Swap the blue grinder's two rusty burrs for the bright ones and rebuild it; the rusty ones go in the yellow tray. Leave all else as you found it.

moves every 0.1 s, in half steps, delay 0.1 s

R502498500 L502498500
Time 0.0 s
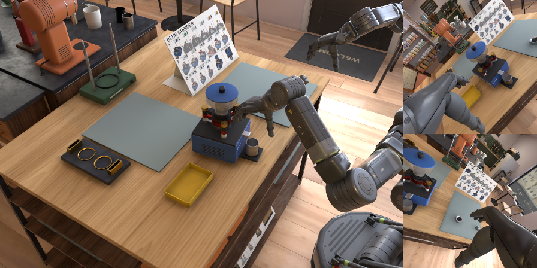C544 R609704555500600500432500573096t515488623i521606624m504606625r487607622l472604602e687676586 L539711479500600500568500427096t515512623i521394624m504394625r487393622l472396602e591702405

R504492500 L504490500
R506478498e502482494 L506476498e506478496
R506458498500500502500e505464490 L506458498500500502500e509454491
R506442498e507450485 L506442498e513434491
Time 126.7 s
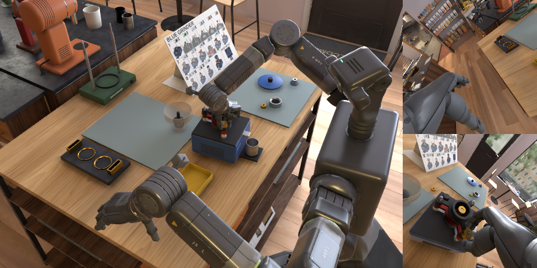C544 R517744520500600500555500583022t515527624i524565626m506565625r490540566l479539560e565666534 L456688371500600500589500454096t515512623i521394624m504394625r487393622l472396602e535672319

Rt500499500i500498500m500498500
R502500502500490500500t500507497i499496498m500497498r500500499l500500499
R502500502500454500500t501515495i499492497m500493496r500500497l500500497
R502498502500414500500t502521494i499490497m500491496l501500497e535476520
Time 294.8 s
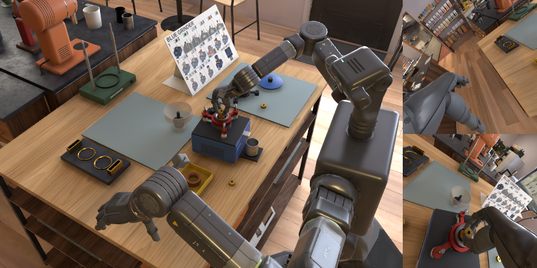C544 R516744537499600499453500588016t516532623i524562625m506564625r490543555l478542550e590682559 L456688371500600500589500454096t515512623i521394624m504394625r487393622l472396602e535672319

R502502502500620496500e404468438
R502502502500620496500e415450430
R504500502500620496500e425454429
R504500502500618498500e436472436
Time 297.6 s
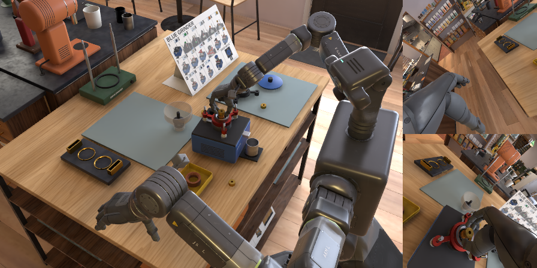C544 R516744537501600500411501545028t515526624i524568625m506568625r490541562l478539558e605675562 L456688371500600500589500454096t515512623i521394624m504394625r487393622l472396602e535672319

R500500504498416502500r500500502
R500500504498418502500r500500502
R498498502498422502500r500500502e507546512
R498498502500422500500e493564513
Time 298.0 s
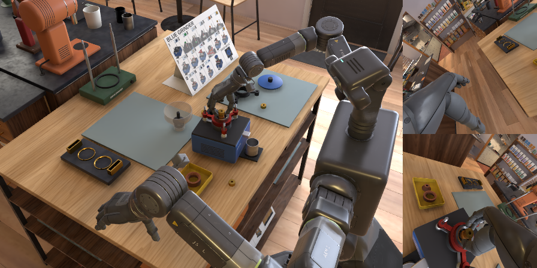C544 R516744537500600500402500481029t515525625i524568625m506568625r490541565l479539560e613684566 L456688371500600500589500454096t515512623i521394624m504394625r487393622l472396602e535672319

R500500502500414500500r500499501e472576508 Le500500500
R502500504500406500500e456564501
R502502502498398500500
R500500500500390500500
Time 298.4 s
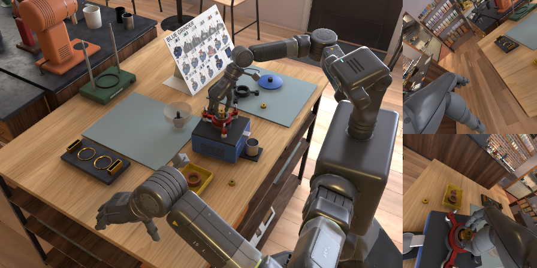C544 R516744537500600500424501435029t515525625i524568625m506568625r490540566l479539560e608694567 L456688371500600500589500454096t515512623i521394624m504394625r487393622l472396602e535672319

R500500500500386500500
R500498500500384500500e393506463
R500500500500382500500e391490453
R500498500502382500500
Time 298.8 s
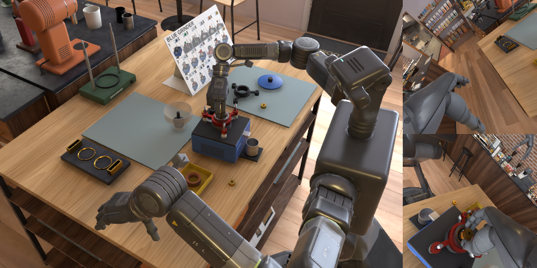C544 R516744537500600499500499400029t515525625i524568625m506568625r490540566l479539560e586698560 L456688371500600500589500454096t515512623i521394624m504394625r487393622l472396602e535672319

R502498502502382500500
R502498502502382500500e414472440
R502500502504386500500e428444441
R502496504504390500500e448422443
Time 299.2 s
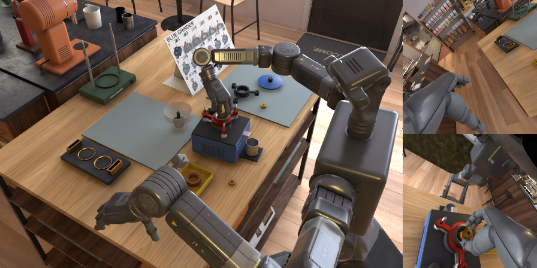C544 R515745537499600498571499430029t515525625i524568625m506568625r490540566l479539560e569693549 L456688371500600500589500454096t515512623i521394624m504394625r487393622l472396602e535672319

R504496504504414500500e465440456
R504496504502452500500
R502496504502486500500
hold
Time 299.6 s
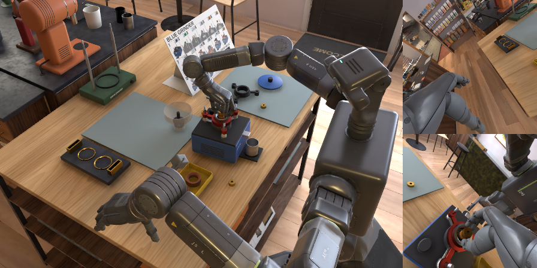C544 R515744537500600499596500471029t515525625i524568625m506568625r490540566l479539560e565685543 L456688371500600500589500454096t515512623i521394624m504394625r487393622l472396602e535672319

hold
hold
hold
R504498500
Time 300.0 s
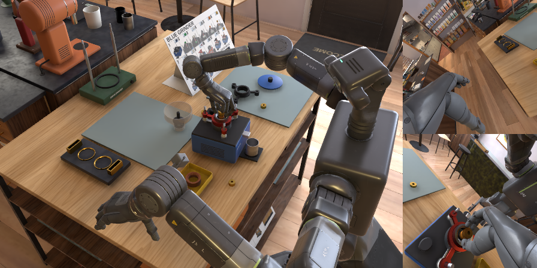C544 R515744537500600500596500471029t515525625i524568625m506568625r490540566l479539560e565685543 L456688371500600500589500454096t515512623i521394624m504394625r487393622l472396602e535672319

hold
hold
R504498502
hold
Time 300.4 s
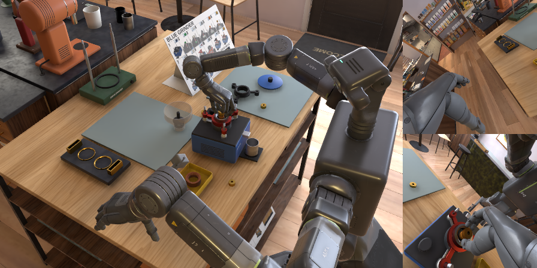C544 R516744537500600500596500471029t515525625i524568625m506568625r490540566l479539560e565685543 L456688371500600500589500454096t515512623i521394624m504394625r487393622l472396602e535672319

hold
Rt500504500i500499501m500498501
R502498502500502500500t500506500i500493501m500493501
Rt500506500i500490500m500490500
R502498500500510500500t500500499i500493499m500494499
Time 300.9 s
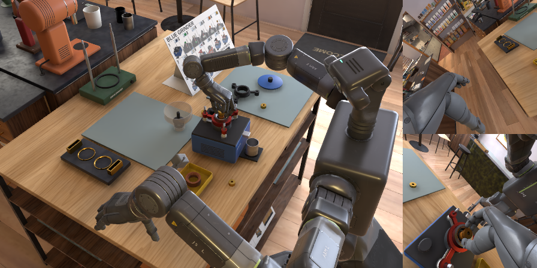C544 R516744537500600500596500470022t515528625i524564626m506564626r490540566l479539560e565685544 L456688371500600500589500454096t515512623i521394624m504394625r487393622l472396602e535672319

R504498500500546500500t500504499i500498499m500499499
R504500502500586502500t501512497i499496498m500497498r500500498l500500498e530506528 Le500500500
R502500502500612502500t502518495i498493498m500494497r500500497
R502498502500616500500t503519494i498492497m500493497r500500497l501500497e565498550 Le500500500
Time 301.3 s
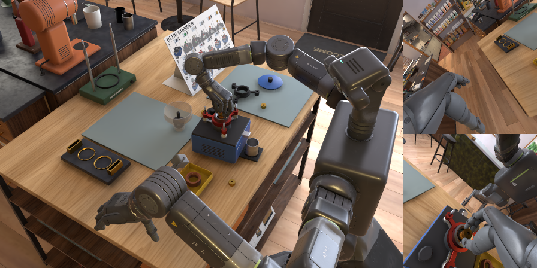C544 R516744537500600501578501437017t514529624i524561625m506561625r490540565l479539559e570686548 L456688371500600500589500454096t515512623i521394624m504394625r487393622l472396602e535672319

R504498502498618500500r500500497
R504498500498618500500t503517495i499491497r500500497l501501498
R504498500498618502500t504517495r500500497l500500498
R504498500500616502500r500500497l500500498
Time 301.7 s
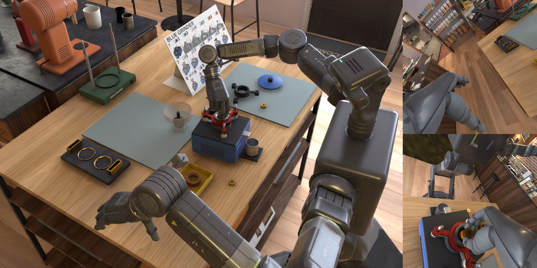C544 R515744537501600501519501402016t514530624i524561625m506561625r490540561l479540556e582686557 L456688371500600500589500454096t515512623i521394624m504394625r487393622l472396602e535672319

R504498500500616502500
R506498500500616502500r500501497l500501498e600472523
R506498500498606502500
R504498500498598502500e562452500
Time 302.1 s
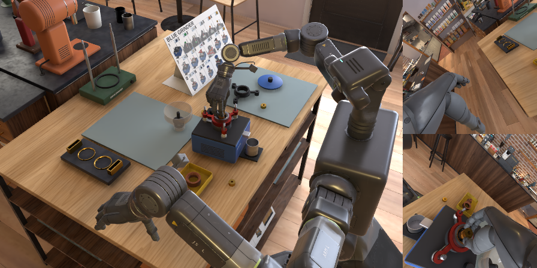C544 R515744538501600501436501423015t513531624i525561625m506561625r491540558l479540553e606682564 L456688371500600500589500454096t515512623i521394624m504394625r487393622l472396602e535672319

R504498498500586502500t505516495m500492497r499501499l500501498
R504498498500574502500
R504498498500566500500e500426472
R504498498500562500500t506517495r500502499e492432470
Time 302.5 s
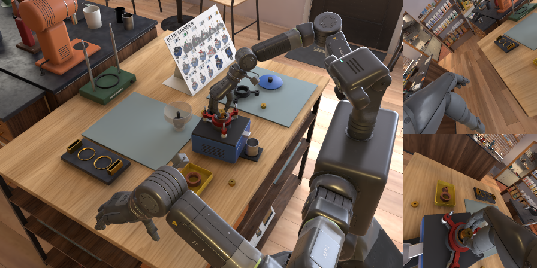C544 R516744538500600500407500465015t514531624i525561625m506562625r490541557l478541551e610674563 L456688371500600500589500454096t515512623i521394624m504394625r487393622l472396602e535672319

R504498498502562500500e490452477
R506500498502562500500e489486491
R504498498502564500500e486508501
R504498498500568500500e483524509
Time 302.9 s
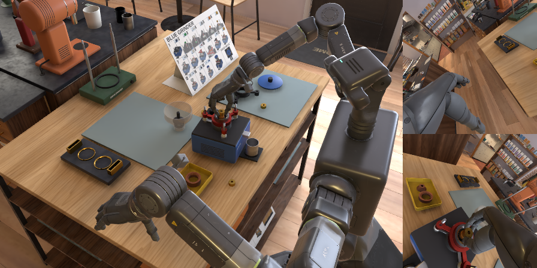C544 R516744538500600500401500512015t514531624i525562625m506562625r490543556l478541551e608666559 L456688371500600500589500454096t515512623i521394624m504394625r487393622l472396602e535672319

R504498498500584500500e463542511
R502498498502602500500e436546504
R502498498502614500500t505515495i497489496
R502498498502616500500
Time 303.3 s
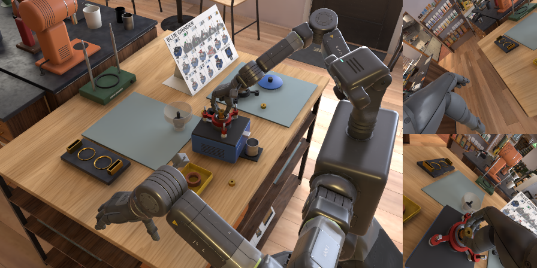C544 R516744538500600499419500559015t516531624i525562625m506562625r490543556l478541551e602672560 L456688371500600500589500454096t515512623i521394624m504394625r487393622l472396602e535672319

R500498498502618498500
R500498498502618498500e400492447
R502498498500616498500e410490442
R502498500502616500500
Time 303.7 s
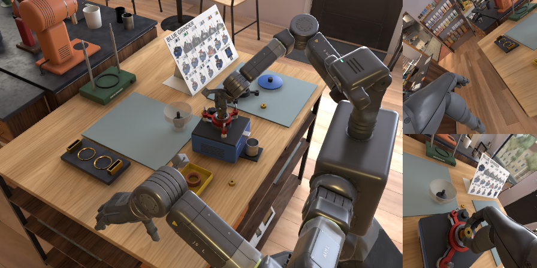C544 R516744537500600499485501599016t517531624i524562625m506561625r490543556l478541551e584672553 L456688371500600500589500454096t515512623i521394624m504394625r487393622l472396602e535672319

R502498500502616498500e431514455
R502498500500616498500t502517495i498490497e441518460
R502498500500616498500e449508457
R502498502500610500500e460510467
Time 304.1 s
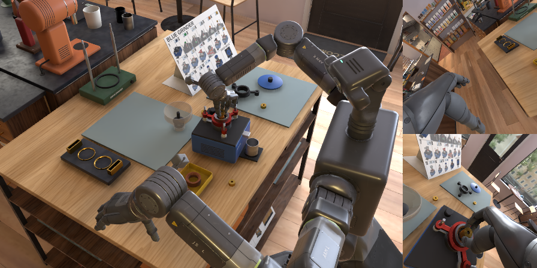C544 R516744537500600500561500580016t517530624i524562625m506561625r490543556l478541551e570673544 L456688371500600500589500454096t515512623i521394624m504394625r487393622l472396602e535672319

R502498502500572500500
R502498502500530500500
hold
hold
